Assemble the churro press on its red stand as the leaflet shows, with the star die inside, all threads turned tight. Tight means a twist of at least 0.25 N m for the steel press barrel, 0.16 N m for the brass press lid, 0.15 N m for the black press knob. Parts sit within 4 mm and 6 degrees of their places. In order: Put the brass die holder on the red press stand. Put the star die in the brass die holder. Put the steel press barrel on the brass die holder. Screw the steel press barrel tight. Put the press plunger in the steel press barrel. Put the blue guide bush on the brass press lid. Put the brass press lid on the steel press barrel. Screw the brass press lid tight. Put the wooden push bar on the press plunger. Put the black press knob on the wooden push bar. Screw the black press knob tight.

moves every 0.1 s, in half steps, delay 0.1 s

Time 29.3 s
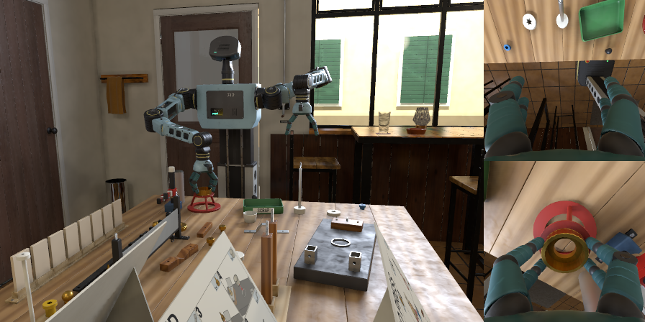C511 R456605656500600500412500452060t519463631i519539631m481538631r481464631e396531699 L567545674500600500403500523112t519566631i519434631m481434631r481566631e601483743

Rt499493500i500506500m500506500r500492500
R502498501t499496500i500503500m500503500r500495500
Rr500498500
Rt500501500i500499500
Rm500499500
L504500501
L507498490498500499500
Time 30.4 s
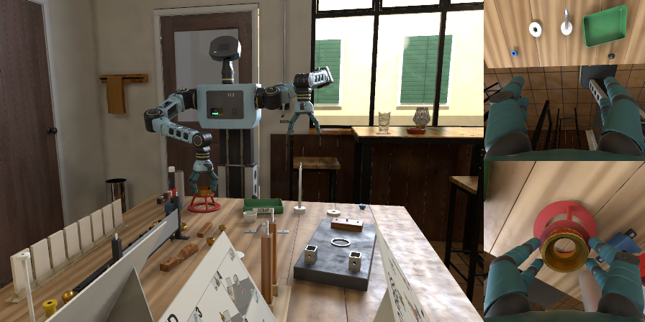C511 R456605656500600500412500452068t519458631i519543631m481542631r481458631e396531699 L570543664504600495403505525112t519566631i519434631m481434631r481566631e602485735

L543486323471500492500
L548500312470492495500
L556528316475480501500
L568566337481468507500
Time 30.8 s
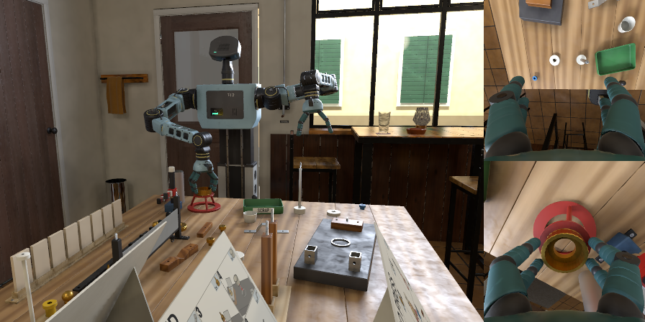C511 R456605656500600500412500452068t519458631i519543631m481542631r481458631e396531699 L577542634507598481403511521112t519566631i519434631m481434631r481566631e604498714

L581608372493458510500e468640401
L587648417505452512500e461646426
L587680467517448513500e456648452
L579692508526450512500e453634474
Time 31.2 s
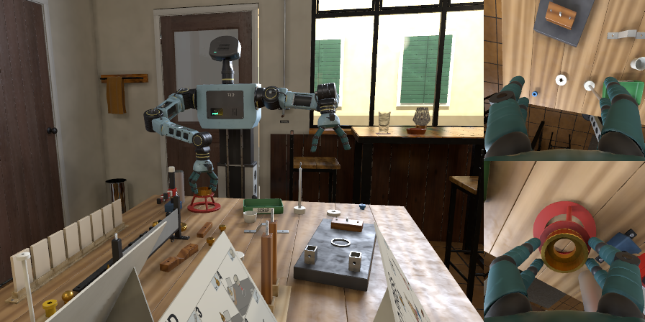C511 R456605656500600500412500452068t519458631i519543631m481542631r481458631e395531699 L590562616504599484400503497112t519566631i519434631m481434631r481566631e599520700

L564680537528458510500e457612490
L544646548525468507500e465584498
R501500502 L526598541518480503500e475554501
L514552525
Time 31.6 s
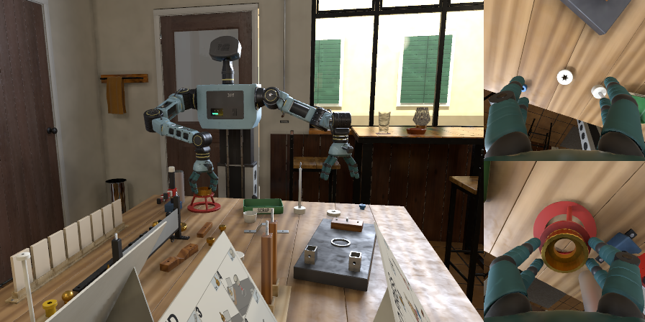C511 R456605656500600500412500452068t519458631i519543631m481542631r481458631e395531699 L598587622499600499403499477112t519566631i519434631m481434631r481566631e593535699

hold
hold
hold
hold
hold
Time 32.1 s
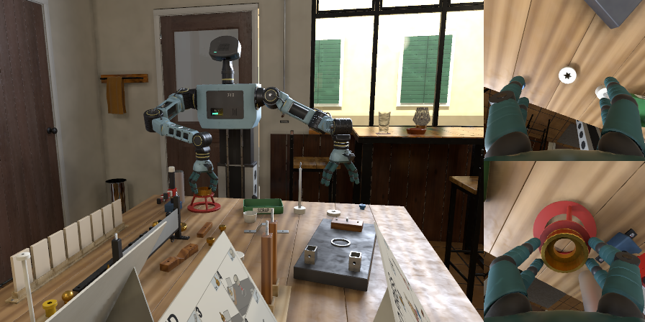C511 R456605656500600500412500452068t519458631i519543631m481542631r481458631e395531699 L599590623500600500403500475112t519566631i519434631m481434631r481566631e593537700

hold
L503500505
L505500506
hold
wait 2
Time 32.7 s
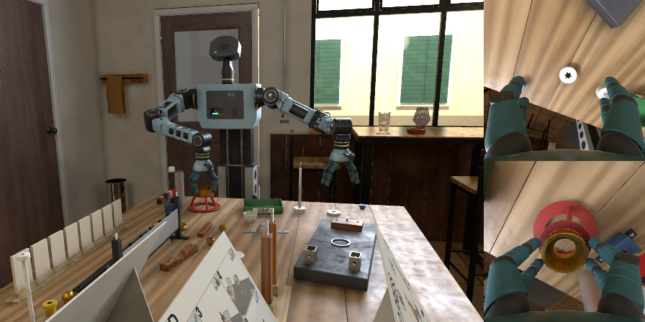C511 R456605656500600500412500452068t519458631i519543631m481542631r481458631e395531699 L599589623500600500403500475112t519566631i519434631m481434631r481566631e593536700

R502488501 L499514504t500492500i500508500m500508500r500492500
R501472502t500504500i500496500m500496500r500504500 L495530509t500488500i500512500m500512500r500488500
R501442502t500507500i500490500m500490500r500510500 L491560516t500488500i500512500m500512500r500488500
R501414502500502500500t500503500i500496500m500496500r500504500 L488586521t500489500i500511500m500511500r500489500
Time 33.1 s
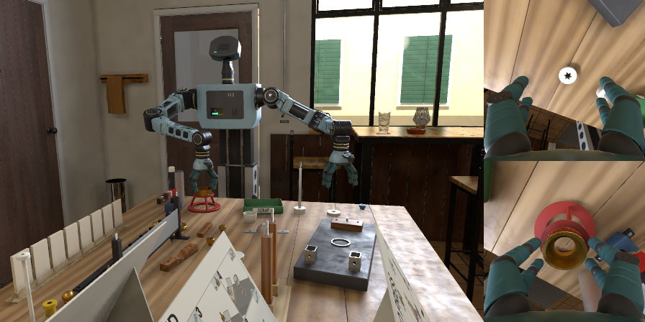C511 R456601656500600500412500452062t519461631i519540631m481539631r481461631e394530698 L598594624500600500403500475095t519555631i519444631m481444631r481556631e593538701

R501386502500506500500t500509500i500488499m500487499r500513499 L484606525t500489500i500511500m500511500r500489500
R494372505502510501500t500499500i500501500m500502500r500498500 L482610526t500489500i500511500m500511500r500489500e481542515
R473372513502512501500i500502500 L485590523t500489500i500511500m500511500r500489500e480538511
R449382525502514501500 L489566518t500491500i500511500m500511500r500489500
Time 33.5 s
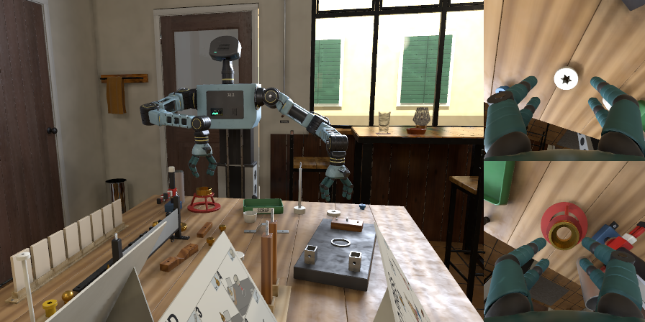C511 R454582657500600499410500456055t519464631i519535631m481535631r481465631e390522698 L595610628500600501403500475070t519542631i519456631m481456631r481544631e590544703

R417398536502516501500 L495536511t500496500i500504500m500504500r500496500
R391416545502518501500 Lt500497500i500504500m500504500r500496500
R372434552502518501500 Lt500497499i500504499m500504499r500496499
R364452558502518501500 L501502502t500490498i500515498m500515498r500485498
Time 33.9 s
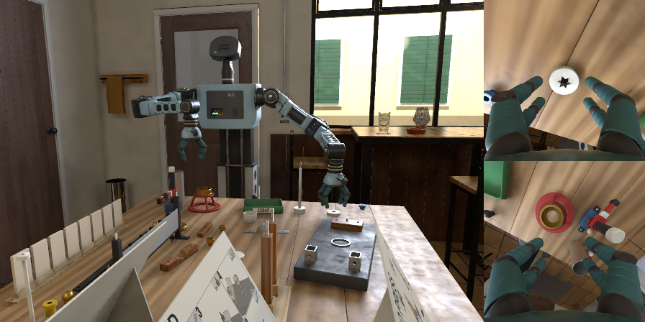C511 R438567663501600499406500465059t519462631i519537631m481538631r481462631e376515708 L594615629500600501403500475059t519537631i519462631m481462631r481538631e589545704

R359474561501518502500 Lt500496499i500506499m500506499r500494499
R359494561503518503500 Lt500502500i500499500m500499500r500501500
R369514556503518503500 Lt500505501
R388526549504518501500
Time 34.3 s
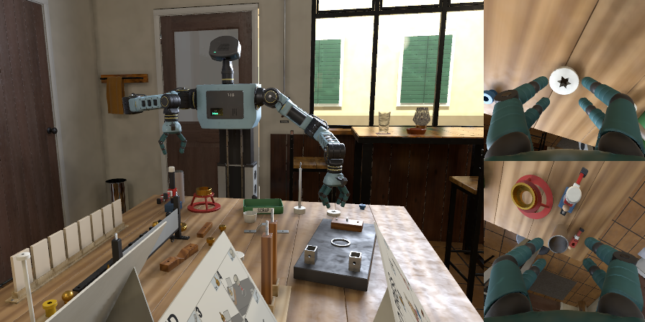C511 R415565672501600499403500475059t519462631i519537631m481538631r481462631e362513727 L594615629500600500403500475052t519535631i519466631m481466631r481534631e589546704

R417528536502516501500
R445524524
R471514514501506502500
hold
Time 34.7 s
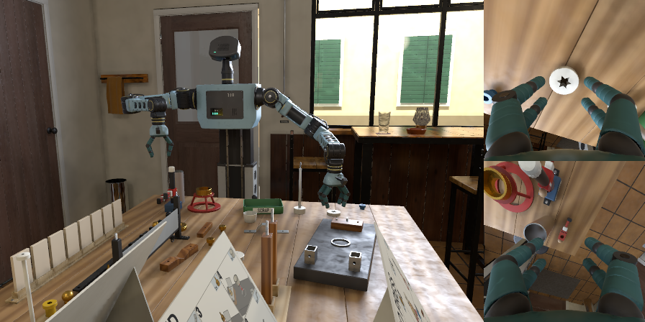C511 R404569677501600500402501481059t519462631i519537631m481538631r481462631e357513738 L594615629500600500403500475055t519536631i519464631m481464631r481536631e589546704

hold
hold
hold
L504504501
L504512501
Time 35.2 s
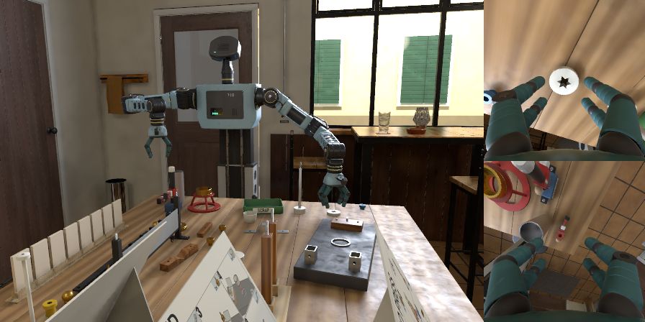C511 R403569677500600500402500482059t519462631i519537631m481538631r481462631e357513738 L594615629500600500403500475055t519536631i519464631m481464631r481536631e589546704

L504522499
L504532499
L502540499
L502542501
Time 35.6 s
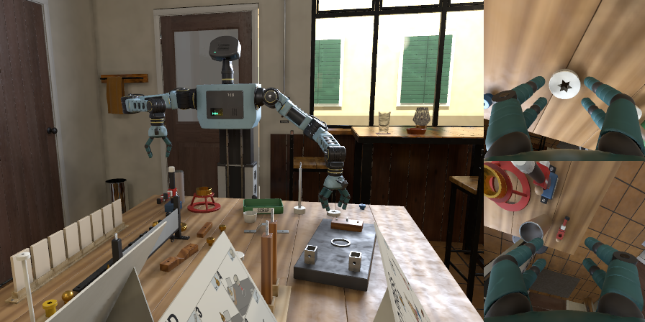C511 R403569677500600500402500482059t519462631i519537631m481538631r481462631e357513738 L595620628500600501403500475055t519536631i519464631m481464631r481536631e588547702

L502534501
L503524503
L501514502
hold
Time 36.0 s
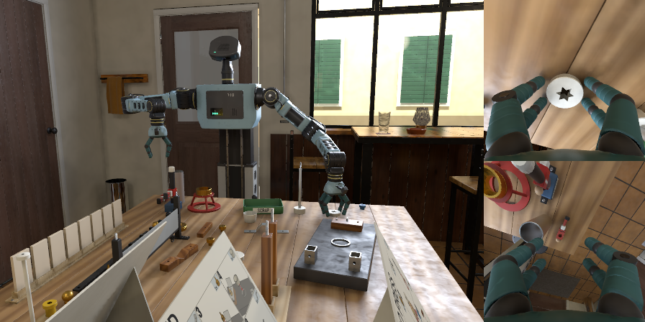C511 R403569677500600500402500482059t519462631i519537631m481538631r481462631e357513738 L595624628500600500403500475055t519536631i519464631m481464631r481536631e586548701

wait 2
L501500502t500495500i500505500m500505500r500495500
L501496502
hold
Lt500495500i500505500m500505500r500495500
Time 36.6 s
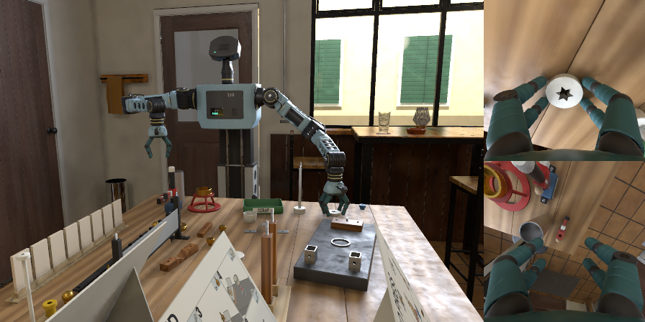C511 R403569677500600500402500482059t519462631i519537631m481538631r481462631e357513738 L595623628500600500403500475047t519532631i519468631m481468631r481532631e586548702

Lt500495500i500505500m500505500r500495500
L501498502t500495500i500505500m500505500r500495500
Lt500495500i500505500m500505500r500495500
Lt500498500i500503500m500503500r500497500
Lt500494499i500510498m500510498r500491498
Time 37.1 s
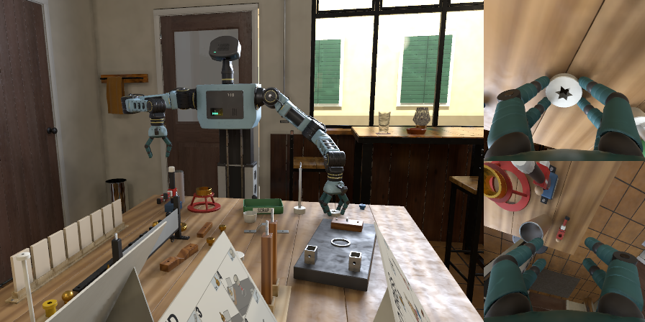C511 R403569677500600500402500482059t519462631i519537631m481538631r481462631e357513738 L595623628500600500403500475039t519527631i519472631m481472631r481527631e586548702

Lt500490497i500517496m500516496r500485496
Lt500489497i500518495m500517495r500483495
Li500516495
L502494501
L502480501
L493460490500502500500
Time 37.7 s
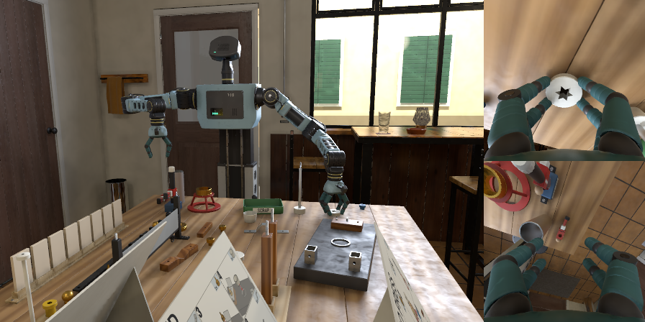C511 R403569677500600500402500482059t519462631i519537631m481538631r481462631e357513738 L595622628500600500403500475037t519526631i519473631m481473631r481527631e587548702

L475440472
L452422449500506500500
L431408428499508502500
L416402415499514502500e448488420
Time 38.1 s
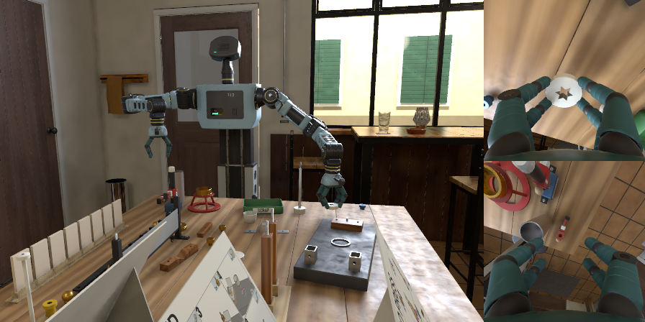C511 R403569677500600500402500482059t519462631i519537631m481538631r481462631e357513738 L588611621500600500403500478037t519526631i519473631m481473631r481527631e586545697

L405400410499518502500e435484410
L391408416500522500500e428482412
L377416429500524500500e425480420
L361430449500526500500e427486435
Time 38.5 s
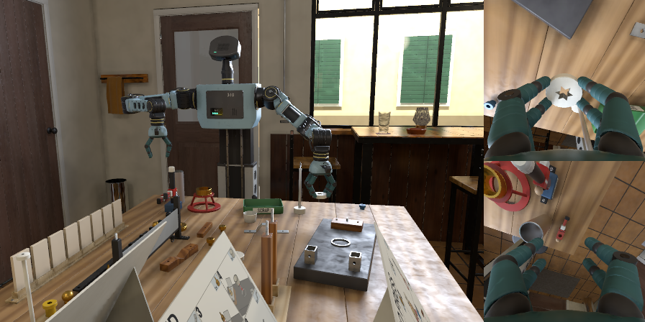C511 R403569677500600500402500482059t519462631i519537631m481538631r481462631e357513738 L571595607500600501401500489037t519526631i519473631m481473631r481527631e575543684

L349444468498526499500e430496448
L340462491498526499500e436502463
L337476509499524502500e446504472
L336488527499524502500
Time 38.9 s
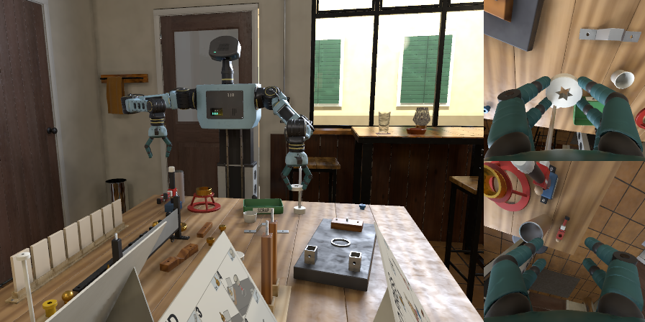C511 R403569677500600500402500482059t519462631i519537631m481538631r481462631e357513738 L545588603501600500400501503037t519526631i519473631m481473631r481527631e566542677

L336496540499526502500
L339498551499526502500e452508486
L342500562501526502500
L347500574501524502500e453506488
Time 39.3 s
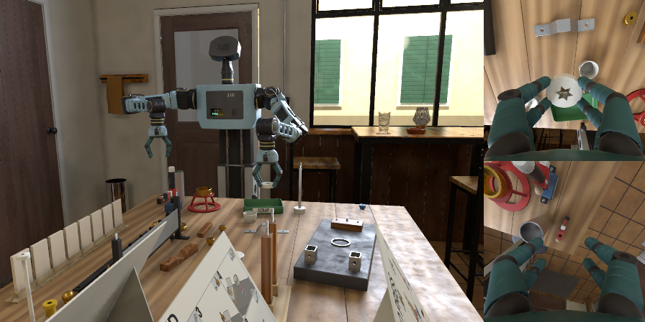C511 R403569677500600500402500482059t519462631i519537631m481538631r481462631e357513738 L518587610501600499402501518037t519526631i519473631m481473631r481527631e558544675

L353502584501526502500e451508490
L357500592501526502500e453502488
L363500600501526502500e449502489
L365502606501524502500e445502490
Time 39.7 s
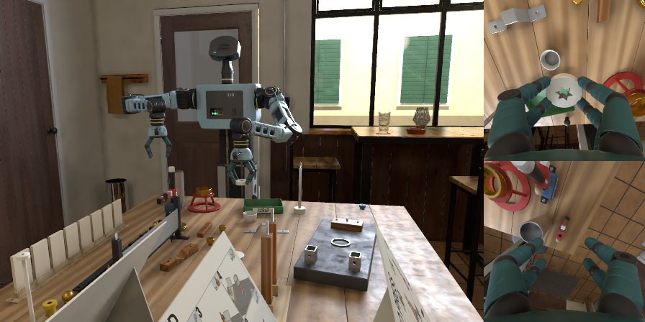C511 R403569677500600500402500482059t519462631i519537631m481538631r481462631e357513738 L493587624501600499405501532037t519526631i519473631m481473631r481527631e551545673

L369502612501524502500e440500491
L373506615501524502500e431504494
L377512616503526503500e420510502
L383524610503524503500
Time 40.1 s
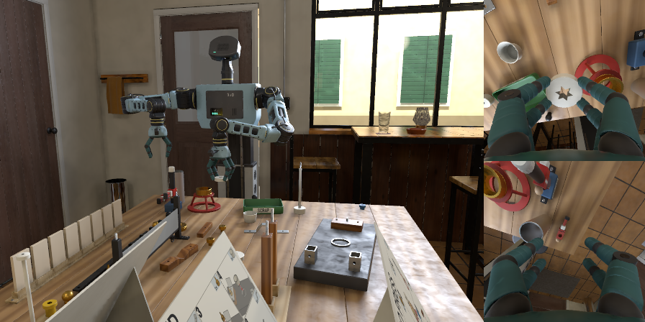C511 R403569677500600500402500482059t519462631i519537631m481538631r481462631e357513738 L472588641501600499411501545037t519526631i519473631m481473631r481527631e541546672

L396538599502522501500
L421546577502516501500
L452546551501512502500
L478536527501508502500
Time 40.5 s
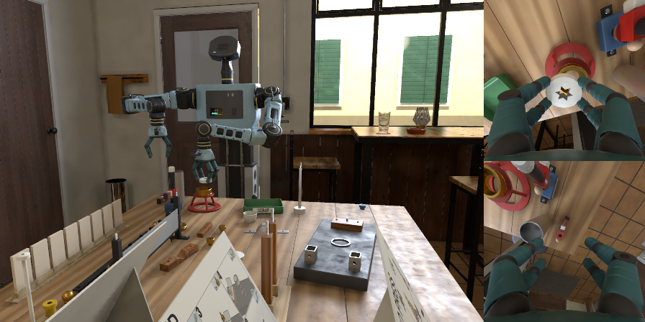C511 R403569677500600500402500482059t519462631i519537631m481538631r481462631e357513738 L457595655501600500416501554037t519526631i519473631m481473631r481527631e531549675

hold
hold
L501502502
hold
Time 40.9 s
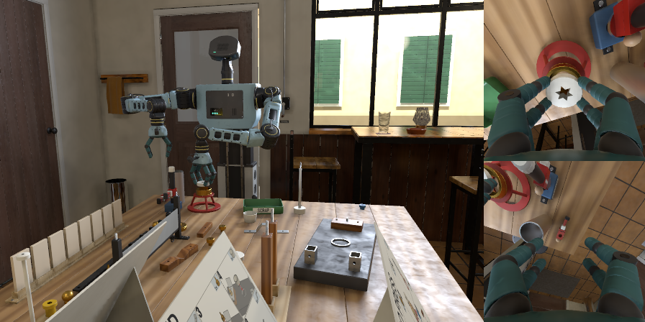C511 R403569677500600500402500482059t519462631i519537631m481538631r481462631e357513738 L455597656500600500417500556037t519526631i519473631m481473631r481527631e530550676

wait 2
L504504499
L504508499
L504512499
L504514501
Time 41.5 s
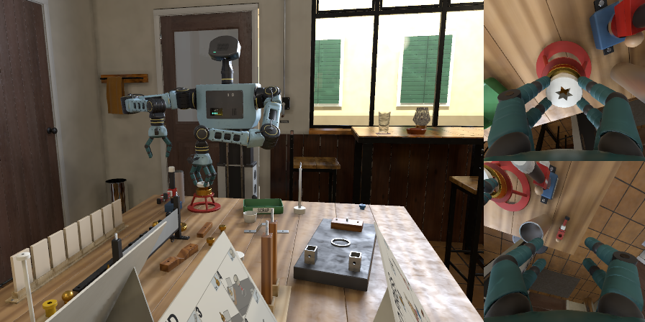C511 R403569677500600500402500482059t519462631i519537631m481538631r481462631e357513738 L456598656500600500417500556037t519526631i519473631m481473631r481527631e530550676

L504514501
L503514503
L503514503
L503510503
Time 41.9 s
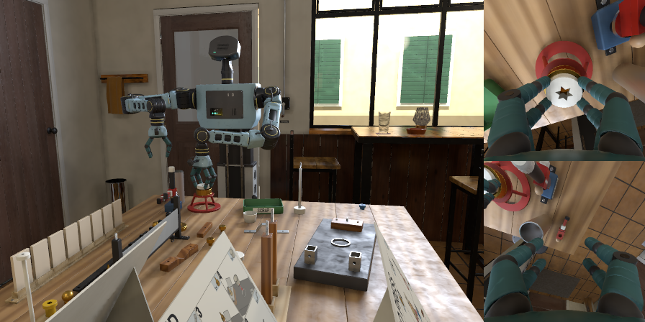C511 R403569677500600500402500482059t519462631i519537631m481538631r481462631e357513738 L456601656500600500417500556037t519526631i519473631m481473631r481527631e530550676

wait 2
Lt500492498i501513497m501513497r501487497
L502500501t500497499i500506499m500506499r500494499
Lt500501500i500499500m500499500r500501500
Lt500503500i500497500m500497500r500503500
Lt500504500i500495500m500495500r500504500
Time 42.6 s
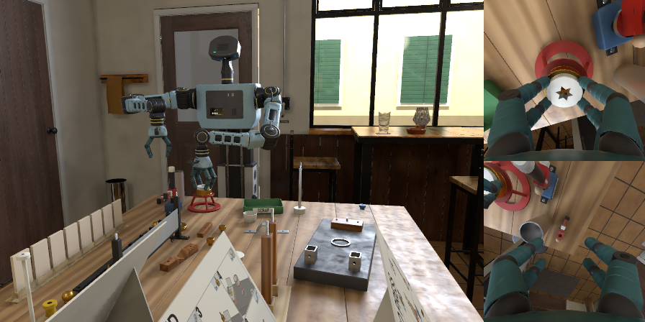C511 R403569677500600500402500482059t519462631i519537631m481538631r481462631e357513738 L456601656500600500417500556041t519528631i519471631m481472631r481529631e530550676

hold
Li500498500
L503498503
Lt500501500r500501500
hold
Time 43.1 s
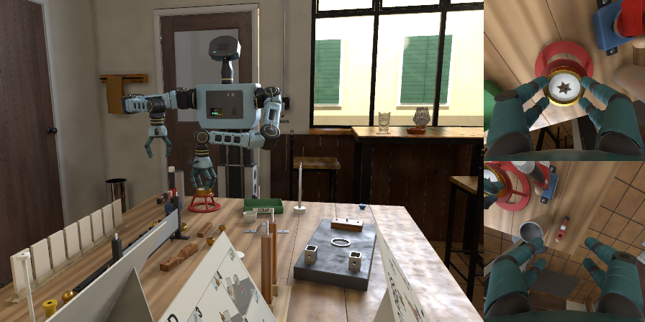C511 R403569677500600500402500482059t519462631i519537631m481538631r481462631e357513738 L456601656500600500417500556047t519531631i519468631m481468631r481531631e530550676

R508502502500498500500 L504494501
R518508503500492500500 L506482502i500499500r500501500
R536518504500486500500 L519464499500498500500t500489500i500511500m500511500r500489500
R561532505500480500500 L541444495500496500500t500497500i500505500m500505500r500495500
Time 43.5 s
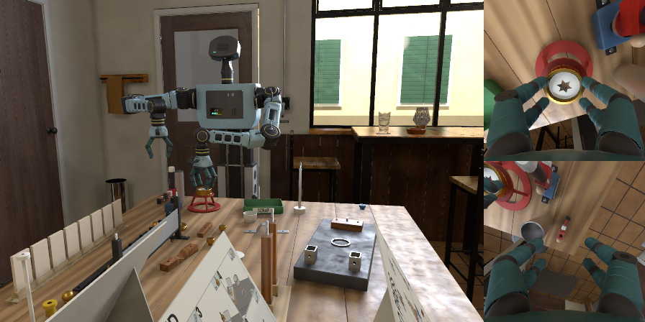C511 R405570677500600500402500479059t519462631i519537631m481538631r481462631e358514736 L456599656500600500417500556045t519530631i519469631m481469631r481531631e531550676

R579544506500476500500 L570426489500492500500t500497500e557474475
R591550510500474500500e524524447 L598416485500486500500t500496500i500505500m500505500r500495500e587452465
R583546509498476499500 L622414481500478500500t500496500e611430463
R566534509498478499500 L635416481501472498500t500496500e622422473
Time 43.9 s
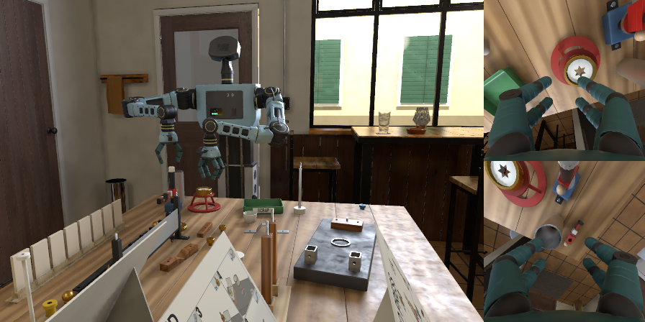C511 R418578678500600500406500465059t519462631i519537631m481538631r481462631e362518728 L470586653499600499413500550031t519524631i519476631m481476631r481524631e545544671

R542522506500484500500 L643424481502470499500i500503499m500504499r500496499e626422491
R524512505 L647432480502468499500t500494498i500509497m500509497r500490497
L650440479502468499500t500499500i500503500m500503500r500497500
L652448478502466499500t500495499i500508498m500507498r500493498
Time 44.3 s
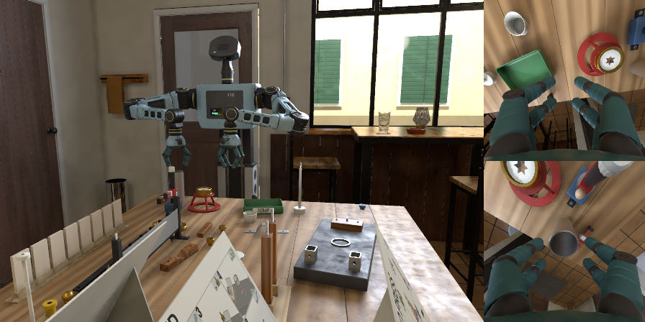C511 R423581679500600501409500459059t519462631i519537631m481538631r481462631e364519725 L493575650499600499406499534021t519520630i519483629m481483629r481517629e567533672

L654452478502466499500t500501502i500496502m500496502r500504502
L656458479502468499500t500501501
L659460477501468498500
L661464478501468498500
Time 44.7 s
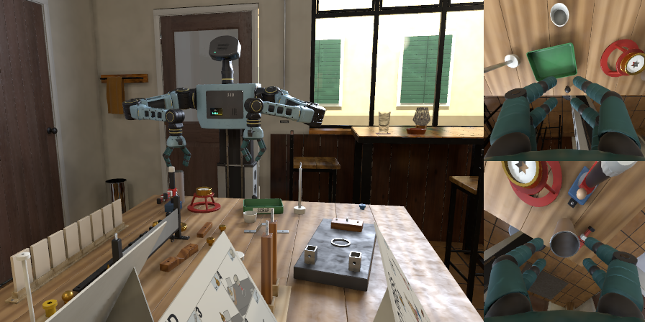C511 R423581679500600501409500459059t519462631i519537631m481538631r481462631e363519725 L518567646499600500401499516024t519521631i519480631m481480631r481519631e586524683

L661466478501466498500i500499500m500499500
L661470478501468498500r500501500
L652476480501468498500
L639484480501470498500
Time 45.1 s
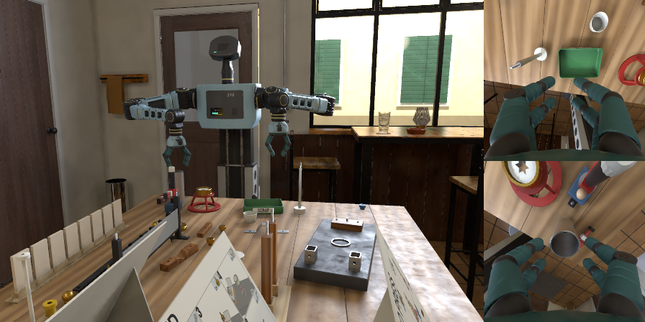C511 R423581679500600500409500459059t519462631i519537631m481538631r481462631e363519725 L543562642499600500400499498026t519521631i519479631m481479631r481521631e598514697

L613496485501474498500
L578506489501480498500
L547510495501488498500
L523508498
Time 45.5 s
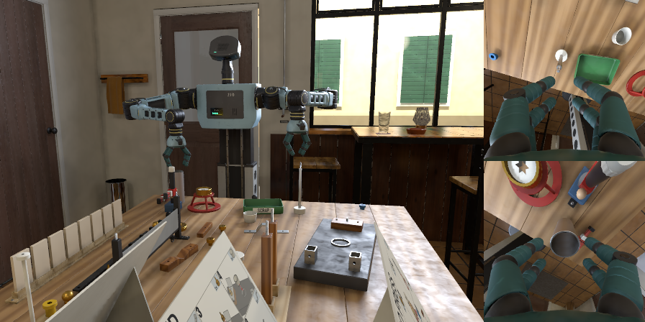C511 R423581679500600500409500459059t519462631i519537631m481538631r481462631e363519725 L558562640500600500401500485026t519521631i519479631m481479631r481521631e602509704

hold
L506502502498498499500
L503502503
hold
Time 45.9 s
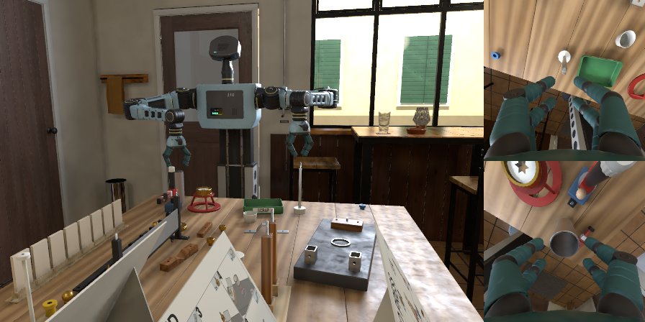C511 R423581679500600500409500459059t519462631i519537631m481538631r481462631e363519725 L559563640500600500401500484026t519521631i519479631m481479631r481521631e602509704

hold
R501504502
R499512504
R499526504
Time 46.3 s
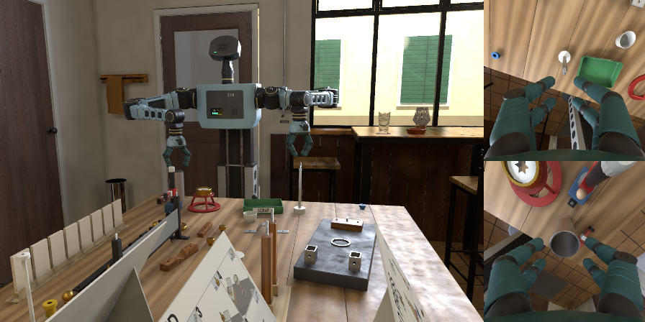C511 R423582679500600501409500459059t519462631i519537631m481538631r481462631e363519725 L559563640500600500401500484026t519521631i519479631m481479631r481521631e602509705

R499538504
R499548502
R501550502t500505500i500495500m500495500r500505500
R501542502
